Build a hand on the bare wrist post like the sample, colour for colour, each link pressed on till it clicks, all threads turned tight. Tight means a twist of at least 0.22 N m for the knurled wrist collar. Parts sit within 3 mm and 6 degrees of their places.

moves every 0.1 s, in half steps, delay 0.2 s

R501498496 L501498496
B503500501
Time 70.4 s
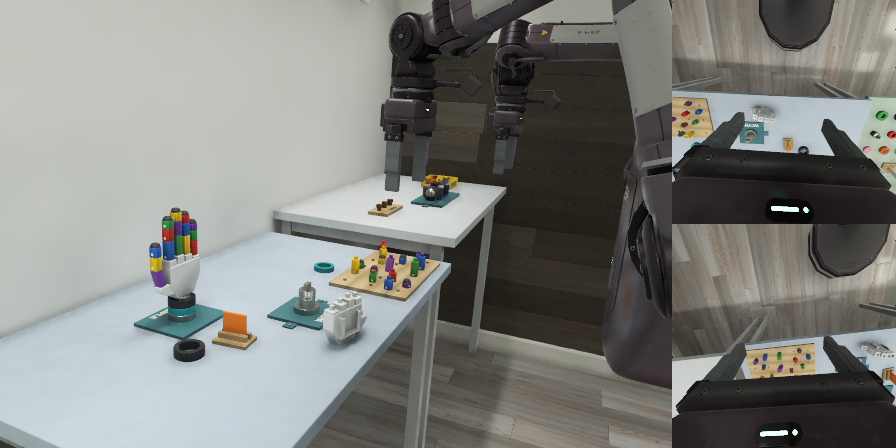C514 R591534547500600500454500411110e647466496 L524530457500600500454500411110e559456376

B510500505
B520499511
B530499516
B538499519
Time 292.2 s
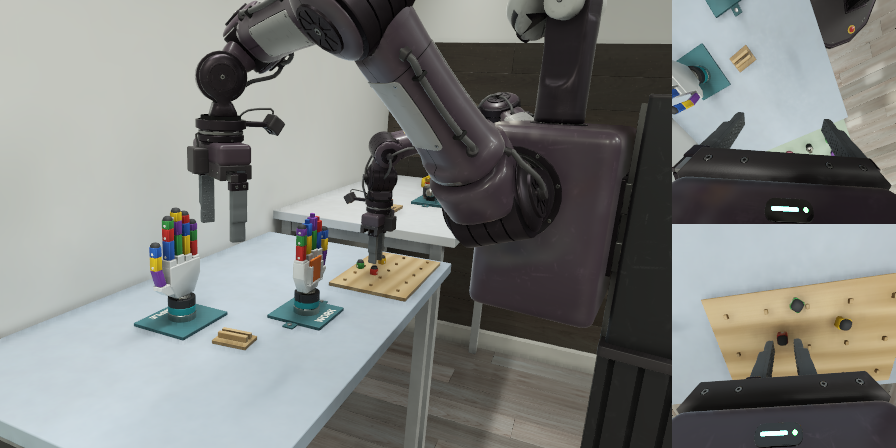C514 R525601579500600500546500589027e595504573 L455547440500600500554500416110e499474379

hold
R501498496
R499496496
hold
R500498498
hold
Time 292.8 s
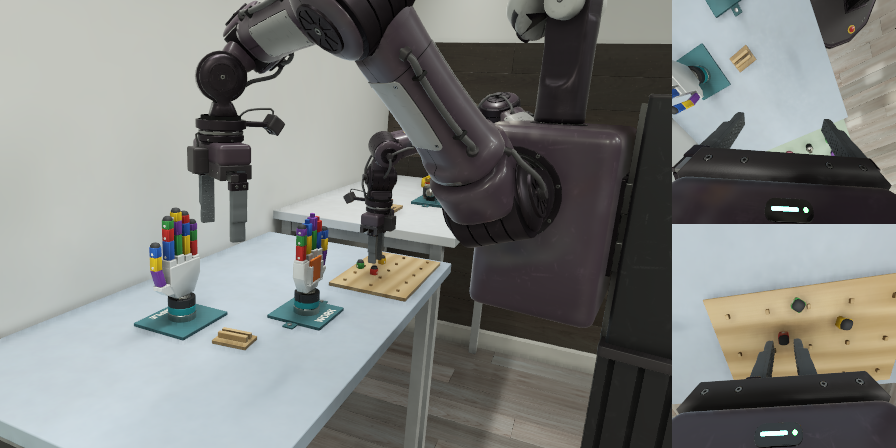C514 R525600578500600500546500589027e595504573 L455547440500600500554500416110e499474379

hold
R502512498500502500500
R502526498e491520504
R502532498500502500500e492530506
R502528500500502500473e492528506
R502520498e491514502
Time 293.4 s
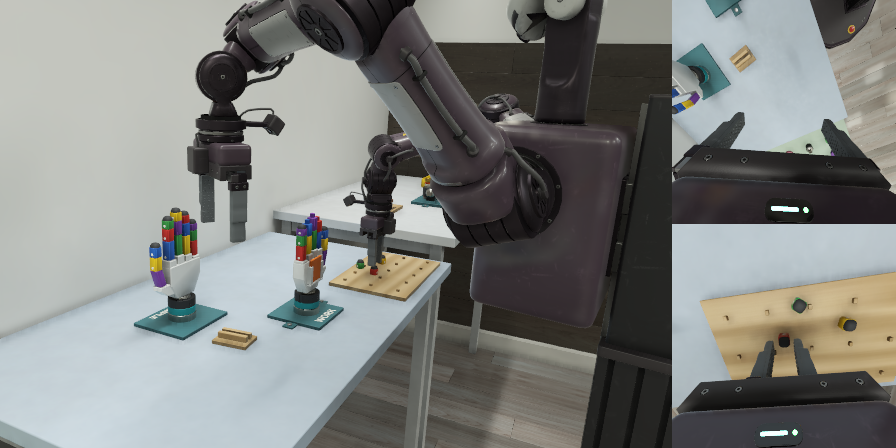C514 R525603578500600500547500588027e594506573 L455547440500600500554500416110e499474379

R502510498e492506500
R500502498
hold
hold
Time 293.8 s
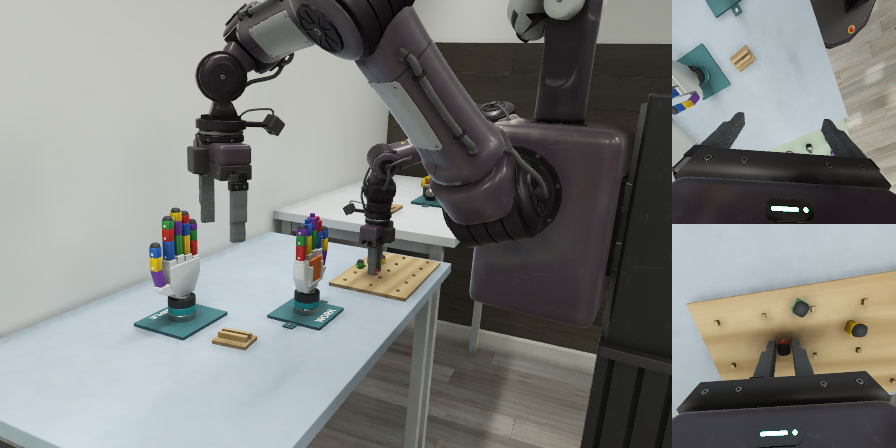C514 R525608578500600500548500588017e593509574 L455547441500600500554500416110e499474379

hold
hold
R500480498
R499456496500504500500
R495432487500518500500
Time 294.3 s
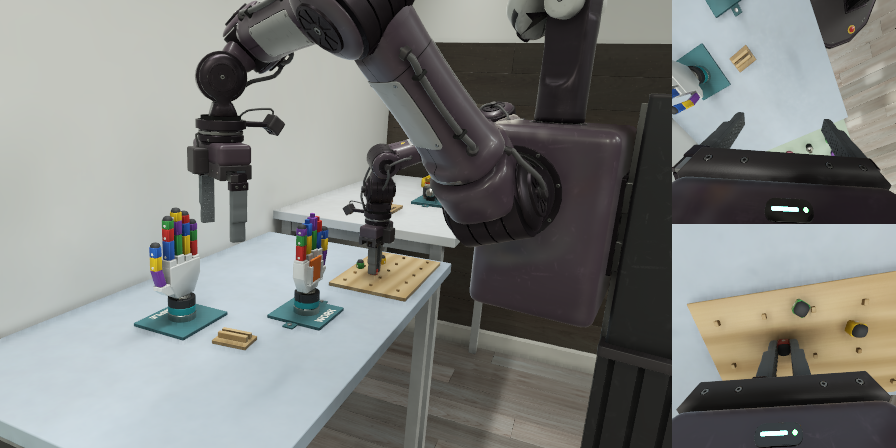C514 R525608578500600500548500588017e593510574 L455547441500600500554500416110e499474379

R489416477500534500500
R479410465500542500500e485458484
R474414453500546500500e473444475
R467420445500546500500e466436468
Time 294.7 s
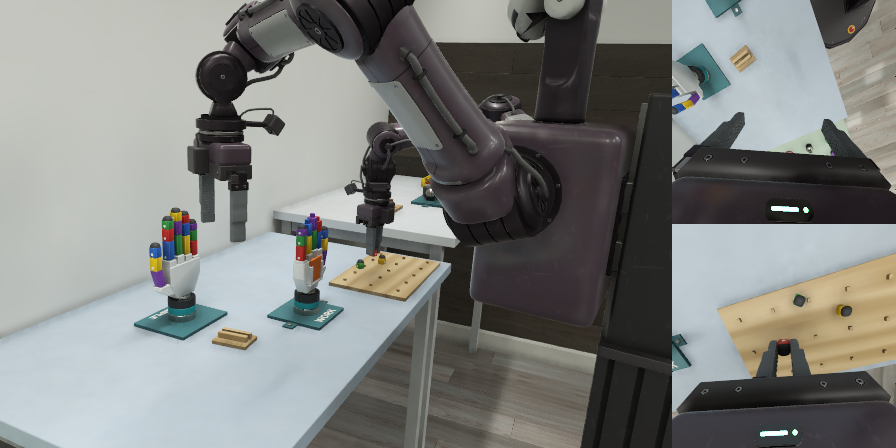C514 R523592575499600500563500578017e595505573 L455547441500600500554500416110e499474379

R464426441500548500500e461438462
R463432436498548500500e458444460
R460436433498548500500e454450457
R456440431500548500500e453452452
